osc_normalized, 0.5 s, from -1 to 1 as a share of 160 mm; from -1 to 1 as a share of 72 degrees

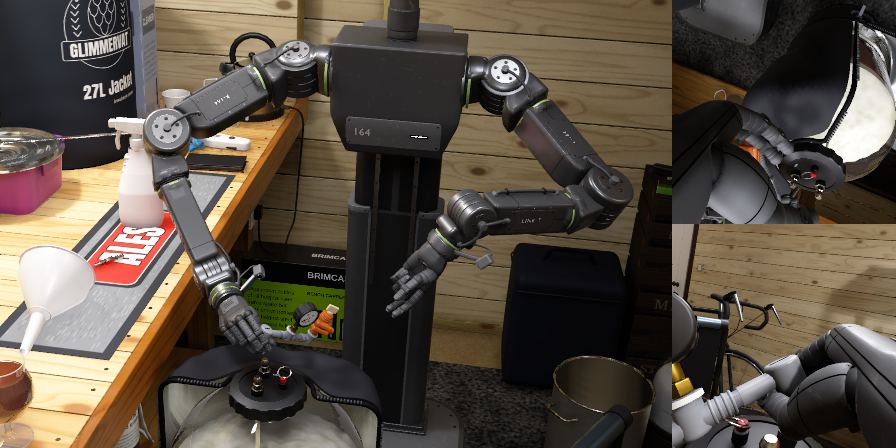R 541 -170 860, 36 66 -66, 83 10 55, 0, tips 28 38 99, 18 47 104, 5 46 102, -9 36 47, -18 36 43. L 504 56 960, 70 -61 -37, 56 15 81, 46, tips 13 -10 104, 20 -69 105, 5 -69 105, -8 -34 56, -18 -33 50. Camera 1878 141 1762, -89 -13 -43, -16 99 3

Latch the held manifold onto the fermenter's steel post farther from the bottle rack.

[0.002, -0.001, -0.001, 0.000, 0.000, 0.000, 1.00, 0.000, -0.001, 0.008, -0.003, -0.009, -0.007, -0.001, -0.006, -0.003, 0.000, 0.000, 0.000, 0.000, 0.000, 0.000, -0.113, -0.277, -0.042, -0.169, 0.412, 0.123, -0.14, 0.000, 0.000, 0.000, 0.000, 0.000, 0.000, 0.000, 0.000, 0.000, 0.000, 0.000, 0.000, 0.000, 0.000, 0.000]
